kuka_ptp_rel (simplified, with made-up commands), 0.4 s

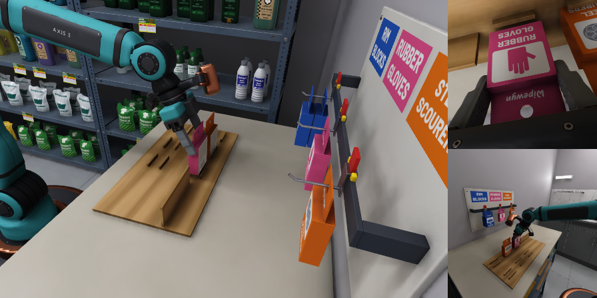R joints 15 -6 109 -5 49 10, 670 -178 104, 42 -18 -89, 38 92 0, 71. Camera 643 -777 481, 14 82 -55, 99 -12 6

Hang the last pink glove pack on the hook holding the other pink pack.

PTP_REL {A1 1.95, A2 1.74, A3 -9.14, A4 1.45, A5 7.33, A6 -2.97}
GRIP(67.1)
